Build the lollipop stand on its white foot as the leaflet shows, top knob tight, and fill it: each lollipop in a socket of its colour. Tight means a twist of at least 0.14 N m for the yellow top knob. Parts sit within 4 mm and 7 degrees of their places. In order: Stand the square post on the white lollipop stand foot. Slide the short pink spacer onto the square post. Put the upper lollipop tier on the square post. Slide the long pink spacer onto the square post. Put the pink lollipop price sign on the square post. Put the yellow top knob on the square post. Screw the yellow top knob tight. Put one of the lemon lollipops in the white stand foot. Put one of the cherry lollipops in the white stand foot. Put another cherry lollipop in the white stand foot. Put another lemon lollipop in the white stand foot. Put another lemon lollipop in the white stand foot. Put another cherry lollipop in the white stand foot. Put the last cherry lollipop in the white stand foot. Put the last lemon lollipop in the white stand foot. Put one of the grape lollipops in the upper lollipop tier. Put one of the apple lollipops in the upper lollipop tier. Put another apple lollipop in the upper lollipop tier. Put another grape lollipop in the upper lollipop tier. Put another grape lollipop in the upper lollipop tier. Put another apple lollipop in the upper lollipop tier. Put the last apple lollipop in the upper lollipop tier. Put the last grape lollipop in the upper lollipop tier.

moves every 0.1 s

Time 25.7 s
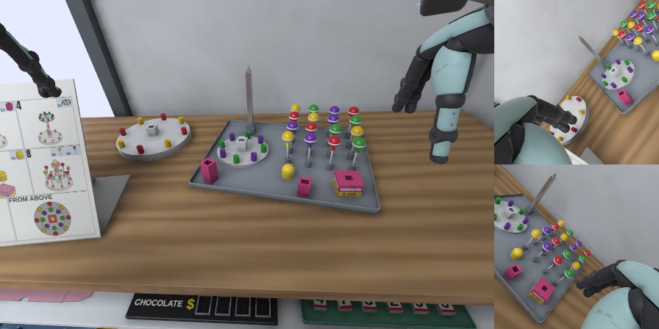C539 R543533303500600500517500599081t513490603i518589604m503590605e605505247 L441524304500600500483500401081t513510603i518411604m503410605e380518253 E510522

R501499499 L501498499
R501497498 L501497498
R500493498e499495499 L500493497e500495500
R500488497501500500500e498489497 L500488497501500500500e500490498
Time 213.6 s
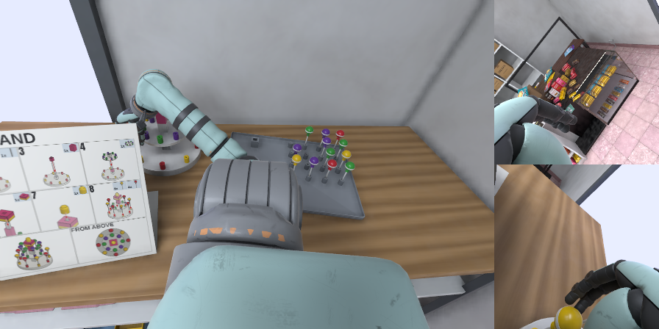C544 R431614383500600503405499532031t512518604i520561605m506561605e511602345 L401527162500600500600500492081t513510603i518411604m503410605e462519106 E415544

R503480499t500498500i500501500m500502500
R514480498500502500500e508494505
R528485498500503500500e519498500
R542491498500505500500e532500494
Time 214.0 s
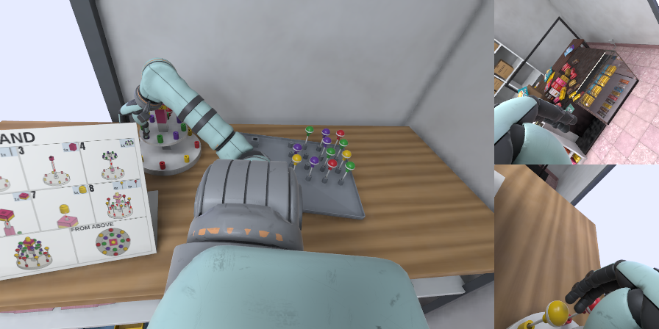C544 R437607382500600503406499534034t512516604i520562606m506563605e516600346 L401527162500600500600500492081t513510603i518411604m503410605e462519106 E415544

R552495498499506500500e540502488
R556499498499507500500e542504484
R557500499499507499500e541504481
R557500499499507499500e540502479
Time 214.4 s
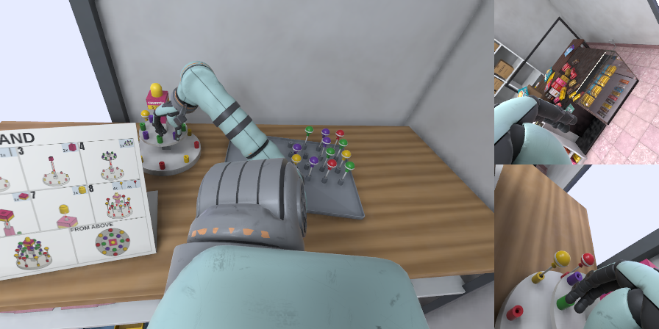C544 R460606382500600503410499544034t512516604i520562606m506563605e533602340 L401527162500600500600500492081t513510603i518411604m503410605e462519106 E415544

R556500498499508499500e538501476
R556500498499508499500e536501474
R557500499499508500500e533500472
R557500499499508500500e531499471
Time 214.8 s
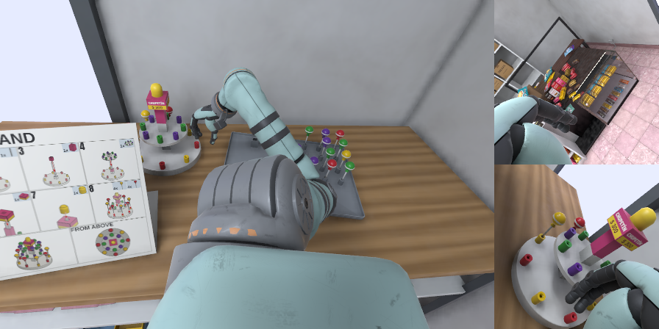C544 R484607382500600502416499554034t512516604i520562606m506563605e549603328 L401527162500600500600500492081t513510603i518411604m503410605e462519106 E415544

R557500498499508499500e528498471
R557500499499508499500e525497472
R557500499499508499500e522497472
R557500499500508499500e520496472
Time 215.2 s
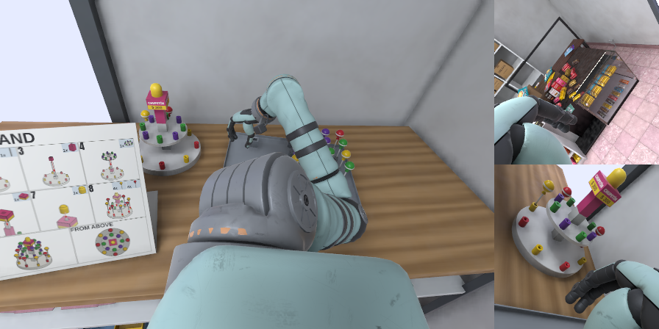C544 R509607381500600501423499564034t512516604i520562606m506563605e559602316 L401527162500600500600500492081t513510603i518411604m503410605e461519106 E415544

R557500499500508500500e517496474
R556500499499508500500e515495477
R555501499499507499500e513494480
R552502499500507499500e509495483
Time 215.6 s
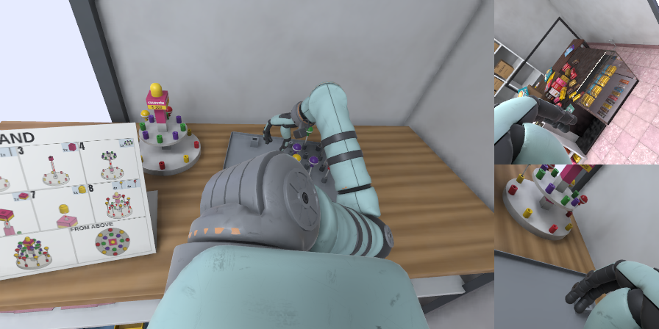C544 R533607381500600500431500572034t512516604i520562606m506563605e566600306 L401527162499600500600501492081t513510603i518411604m503410605e461519106 E415544

R546504499500506500500e506498486
R530509499500504500500e501502491
R514512499e496506495
R505507500500501499500
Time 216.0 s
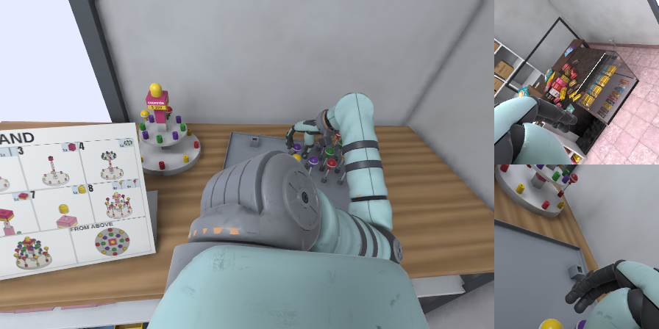C544 R547611381499600500435499576034t512516604i520562606m506563605e566601301 L401527162499600500600501492081t513510603i518411604m503410605e461519107 E415544

R501502500
hold
hold
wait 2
R499499501
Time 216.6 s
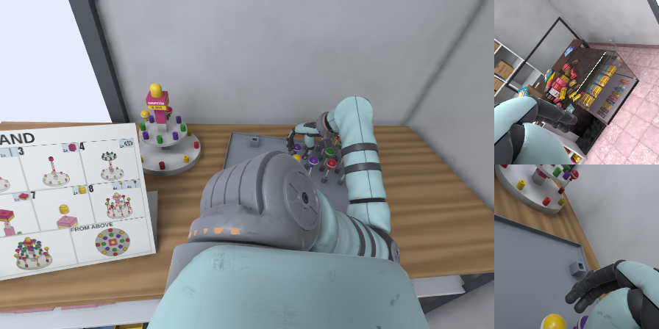C544 R547612381500600500436500576034t512516604i520562606m506563605e566601301 L401527162499600500600501492081t513510603i518411604m503410605e461519106 E415544

hold
R499499500
hold
hold
R502503499
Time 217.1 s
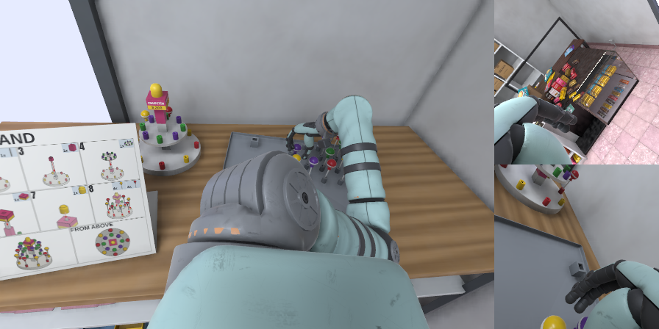C544 R547612381500600500436500576034t512516604i520562606m506563605e566601301 L401527162499600500600501492081t513510603i518411604m503410605e461519106 E415544

R503508499
R502511500
R501511500t501503500i500496500m500497500
R500508499t501506500i500494500m500495500
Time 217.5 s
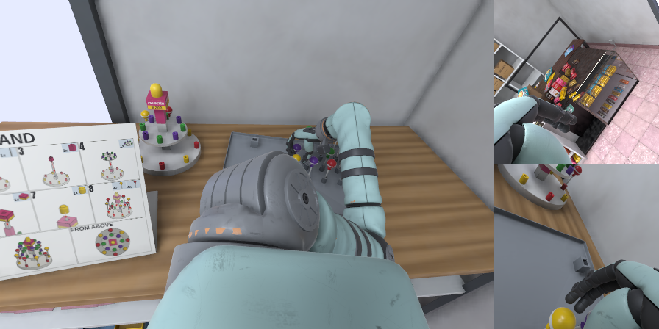C544 R548617381500600500435500576033t512516604i520562606m506562605e564604299 L401527162499600500600501492081t513510603i518411604m503410605e461519106 E415544

R500504499m500495500
R500501500t500505500i499494500m500495500
Rt500504500i499494500m500494500
Rt500499500i500496500m500499500
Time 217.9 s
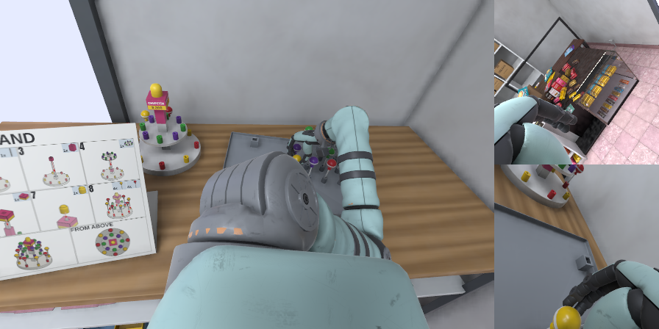C544 R548618381500600500435500576022t513521605i520555606m506556606e563604299 L401527162499600500600501492081t513510603i518411604m503410605e461519106 E415544

Rt500504499i500498499m500499499
Rt501510497i500498498m500498498
Rt501513497i499496498m499496498
R500498500
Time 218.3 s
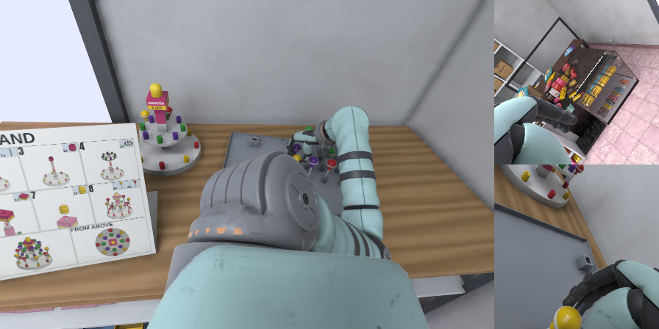C544 R548618381500600500435500576021t513522604i520555605m506556605e563604299 L401527162499600500600501492081t513510603i518411604m503410605e461519106 E415544

R500490500m500495499
R499482501t501510498i499494499e507491506
R492479504e506491510
R482480508499499500500e504491514
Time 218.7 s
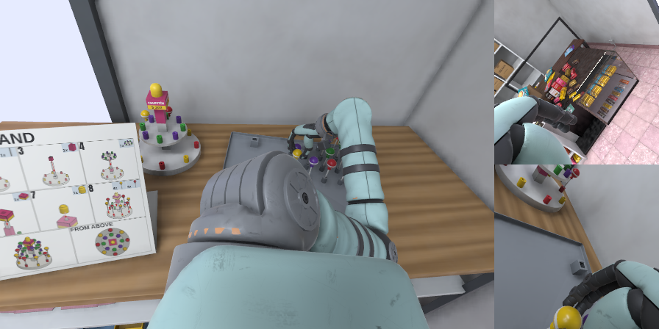C544 R547612382500600500436500576021t513522604i520555605m506556605e566601301 L401527162499600500600501492081t513510603i518411604m503410605e461519107 E415544

R469486514e498494521
R458491519e492498527
R453493522e487500531
R451494522e484500532
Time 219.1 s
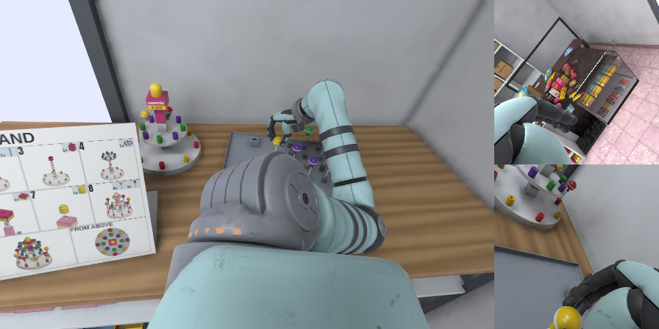C544 R530608389500600499435501576020t513522604i520555605m506556605e563599313 L401527162499600500600501492081t513510603i518411604m503410605e461519106 E415544

R451494522500499501500e481499533
R452494522e479498533
R452494522e476497533
R452495522e473497532
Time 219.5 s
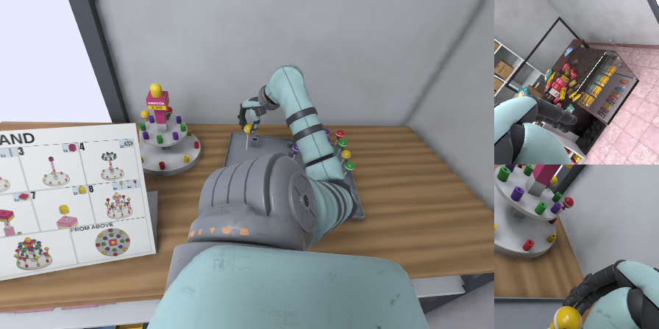C544 R508606399500600498434501575020t513522604i520555605m506556605e554598328 L401527162499600500600501492081t513510603i518411604m503410605e461519106 E415544

R452495522500499501500e471496531
R452494522e469494530
R452494522e467493529
R452494522e465492527
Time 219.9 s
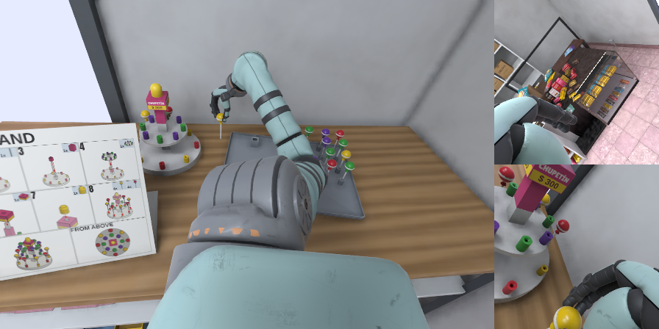C544 R487605409499600497434502575020t513522604i520555605m506556605e540595341 L401527162499600500600501492081t513510603i518411604m503410605e462519106 E415544

R452494521e463490525
R453494521501499501500e462488522
R459498519e465490517
R467502515e470494511
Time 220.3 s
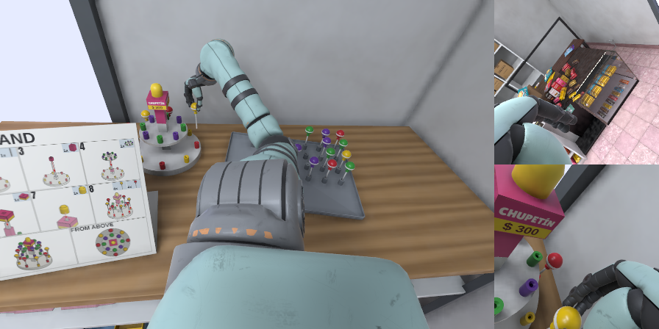C544 R467604418499600497433502574020t513522604i520555605m506556605e524590351 L401527162500600500600500492081t513510603i518411604m503410605e462519106 E415544

R481507508
R493509502
R500507499
R502501499500500500500
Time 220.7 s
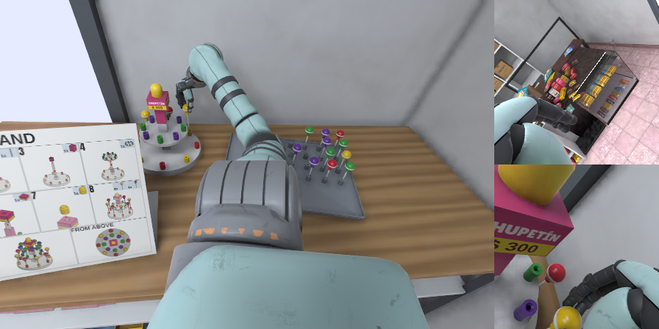C544 R461608420499600498433501574020t513522604i520555605m506556605e520591352 L401527162500600500600500492081t513510603i518411604m503410605e462519106 E415544

hold
R500498499
hold
hold
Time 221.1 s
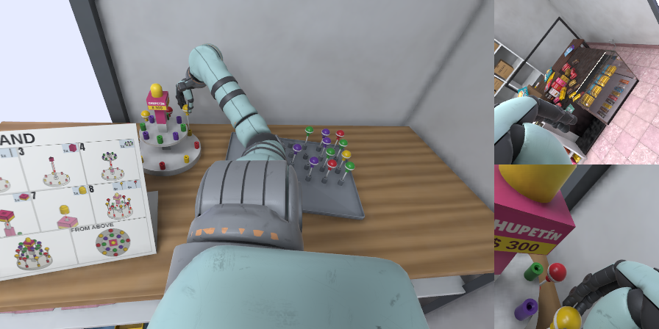C544 R461608420499600497433501574020t513522604i520555605m506556605e519590352 L401528162500600500600500492081t513510603i518411604m503410605e462519106 E415544

R502498499
R503497498
hold
R501498499
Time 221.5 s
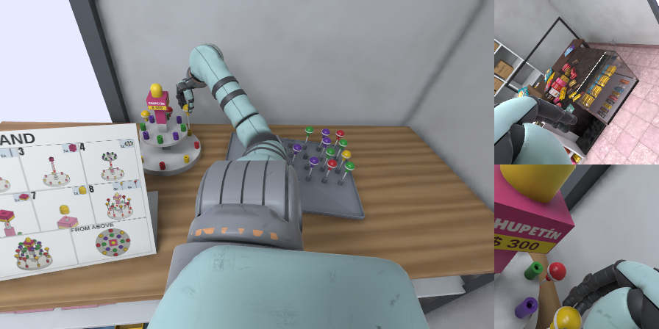C544 R461608420499600497433501574020t513522604i520555605m506556605e520590352 L401527162499600500600500492081t513510603i518411604m503410605e462519106 E415544

hold
hold
R501498500
R500499502
R500500502
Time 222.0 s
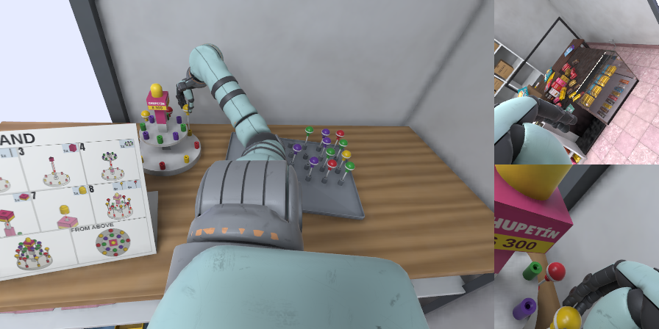C544 R461608421499600497433501574020t513522604i520555605m506556605e519590352 L401527162500600500600500492081t513510603i518411604m503410605e462519106 E415544

R500502501
R500503500
R501503499
R501504499
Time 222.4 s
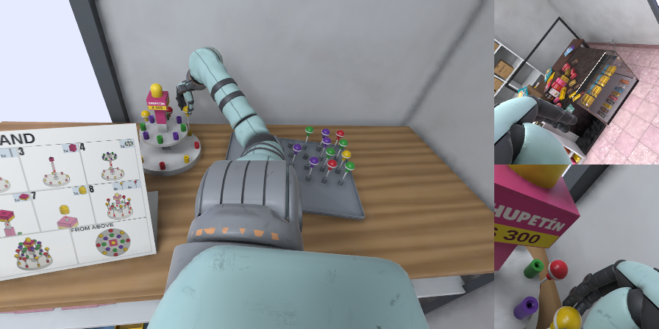C544 R461610421499600497433501574020t513522604i520555605m506556605e519591352 L401527162500600500600500492081t513510603i518411604m503410605e462519106 E415544

R501504498501500501500
R501504498
R502503498
R502503498501500500500
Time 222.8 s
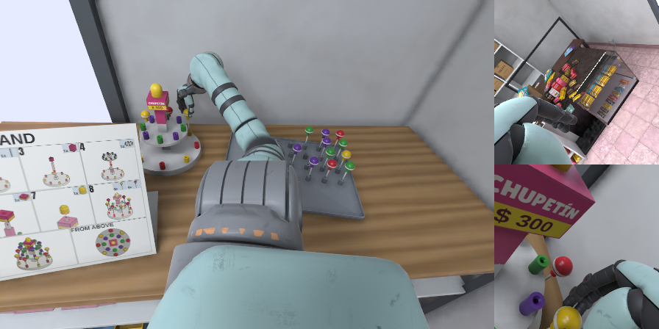C544 R461613421499600498433500574020t513522604i520555605m506556605e519593351 L401527162500600500600500492081t513510603i518411604m503410605e462519106 E415544

R501504499
R501502499t500505499i500498499m500497499
Rt500499500i500499500m500499500
Ri500501500m500501500
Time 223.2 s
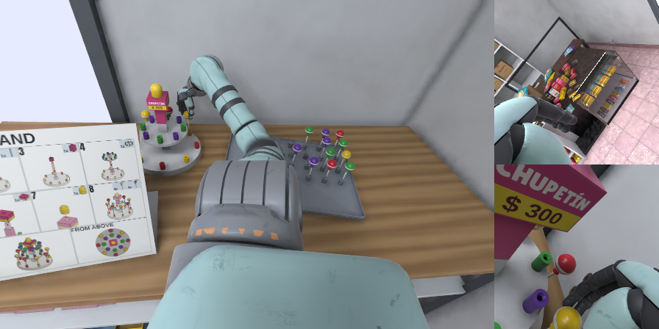C544 R461614421499600499433500574023t513520605i520555606m506557606e520594350 L401527162500600500600500492081t513510603i518411604m503410605e462519106 E415544

R501498499t500499500i500502500m500502500
Rt500499500i500503500m500503500
Rt500497500i500503500m500503500
Rt500496500i500503500m500503500
Rt500498500i500504500
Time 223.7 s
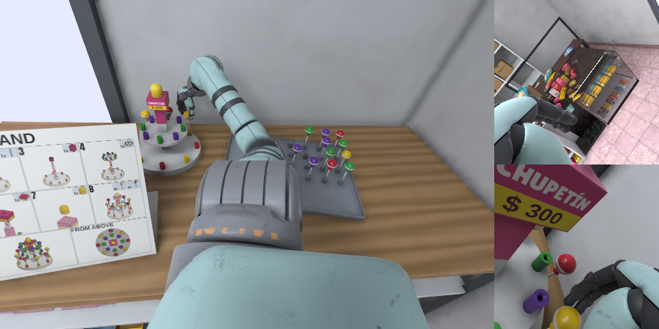C544 R461614421499600499433500574029t513518605i520559606m506560606e519594350 L401528162500600500600500492081t513510603i518411604m503410605e462519106 E415544

hold
Ri500501500
hold
hold
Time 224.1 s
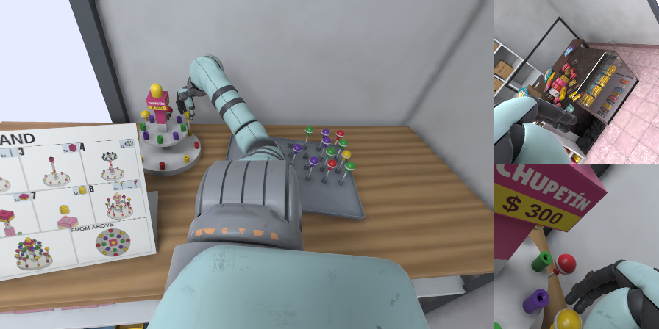C544 R461614421499600499433500574031t513517605i520561606m506561606e519594350 L401528162500600500600500492081t513510603i518411604m503410605e462519106 E415544

hold
hold
hold
R501490499
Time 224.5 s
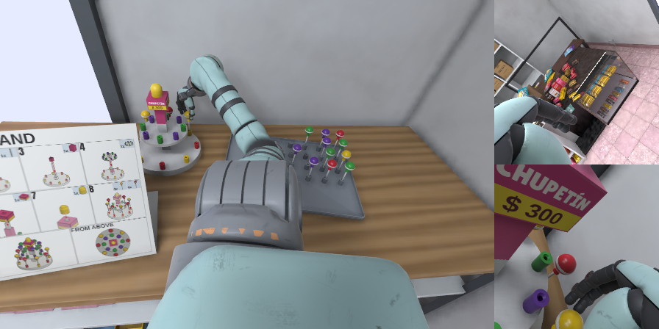C544 R461614421499600499433500574031t513517605i520561606m506561606e519594350 L401528162500600500600500492081t513510603i518411604m503410605e462519106 E415544

R503482499t500499500i500502500m499501500
R512480499501502500500
R523483498501504500500
R536489497500506500500t500499500
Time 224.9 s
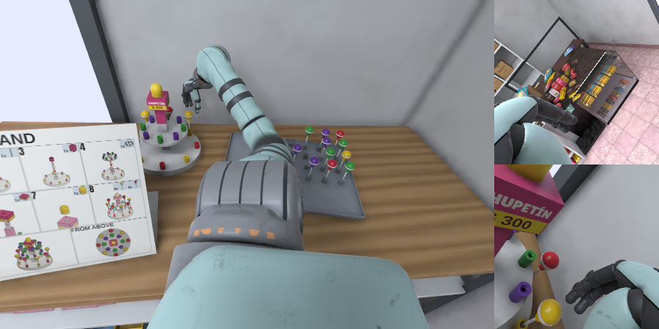C544 R468607421498600500436499577033t512517605i520563606m505562606e524591350 L401527162500600500600500492081t513510603i518411604m503410605e462519106 E415544

R546495497500508500500e525506489
R551498498500509500500
R552499498500510500500
R552500497499510499500
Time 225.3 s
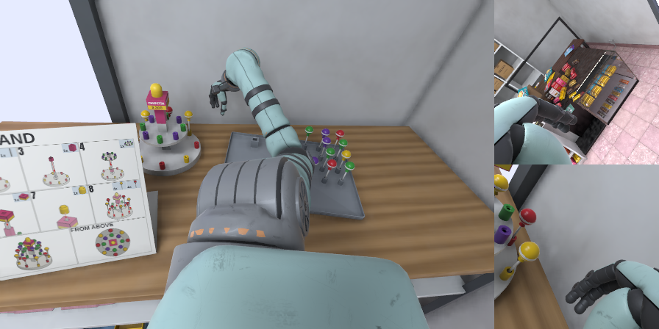C544 R487606420498600500446499584034t512516605i520563606m505562606e535594345 L401527162500600500600500492081t513510603i518411604m503410605e462519106 E415544

R553500497499510499500
R552499497500510500500e521504485
R552499497500511500500
R552500497500511499500
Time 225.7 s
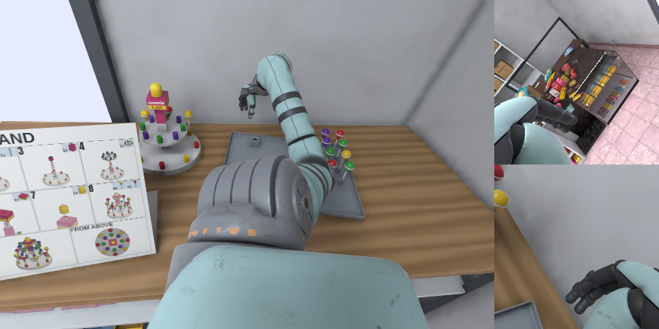C544 R513606419498600500462499592034t512516605i520563606m505562606e546595338 L401527162500600500600500492081t513510603i518411604m503410605e462519106 E415544

R552500498500511499500
R552499498500511499500e516499487
R552499497500511499500e514499488
R552500497500511499500e514497489
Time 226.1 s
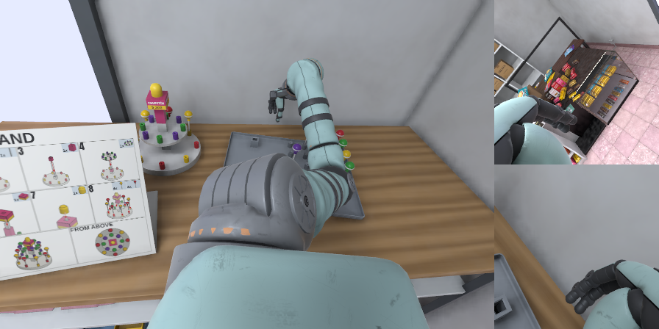C544 R536607419499600500478499597034t512516605i520563606m505562606e553594332 L401527162499600500600501492081t513510603i518411604m503410605e461519106 E415544

R551499498500511499500e514495490
R551499498500511499500e513494492
R551500497500511499500e511494494
R551499497500510499500
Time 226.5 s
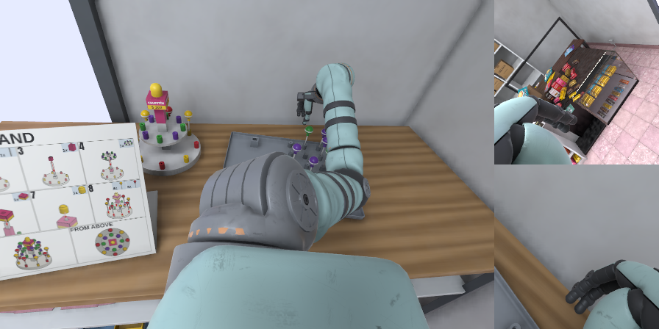C544 R559607418499600500494500600034t512516605i520563606m505562606e559592328 L401527162499600500600501492081t513510603i518411604m503410605e461519106 E415544

R551499498500510499500
R551500498500510499500
R551500497500510499500
R547501497500509499500
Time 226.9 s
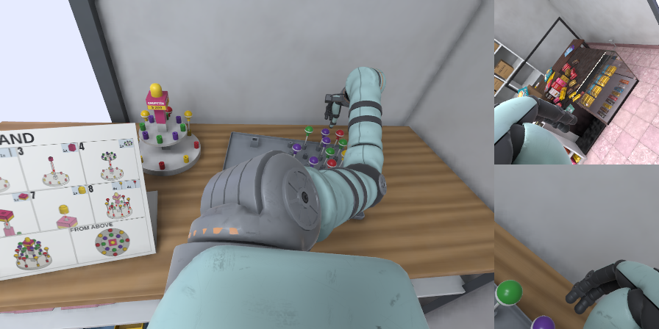C544 R581608417499600499509501600034t512516605i520563606m505562606e564586327 L401527162499600500600501492081t513510603i518411604m503410605e461519106 E415544

R540504498500507499500
R525508499501505499500
R511511500
R503507500500501499500
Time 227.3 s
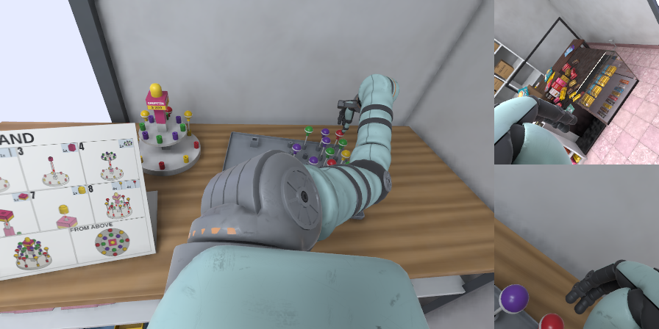C544 R591612417500600500515500599034t512516605i520563606m505562606e565584327 L401527162499600500600501492081t513510603i518411604m503410605e461519106 E415544

hold
hold
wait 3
R499499500
R498499500
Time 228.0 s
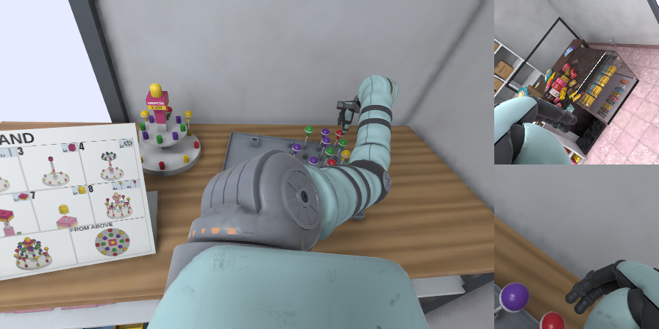C544 R591612417500600500515500599034t512516605i520563606m505562606e565584327 L401527162499600500600501492081t513510603i518411604m503410605e461519106 E415544

hold
hold
hold
R500502498e497505500
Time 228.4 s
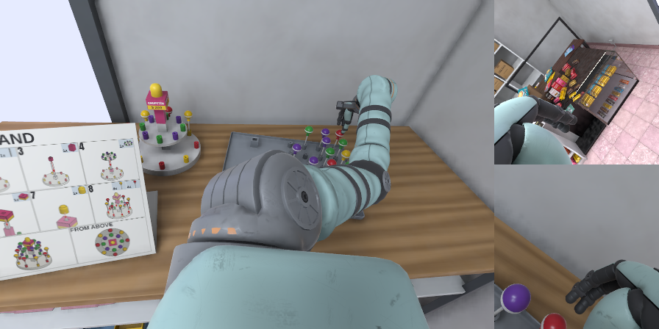C544 R591613417500600500515500599034t512516605i520563606m505562606e565584327 L401527162499600500600501492081t513510603i518411604m503410605e461519106 E415544

R501507497
R500510498
R500510499t500503500i500496500m500496500
R500507499t500505500i500494500m500494500
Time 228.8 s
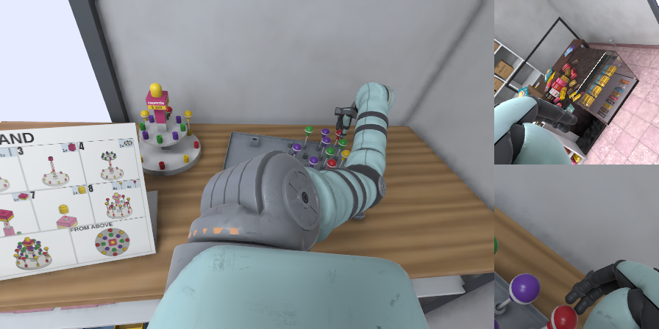C544 R591617416500600500515500599031t513517605i520561606m505560606e564587327 L401527162499600500600501492081t513510603i518411604m503410605e461519106 E415544

R500504499t500505500i500494500
Rt500505500i500494500m500494500
R499499500t500504500i500494500m500494500
Rt500501500i499498500m500499500
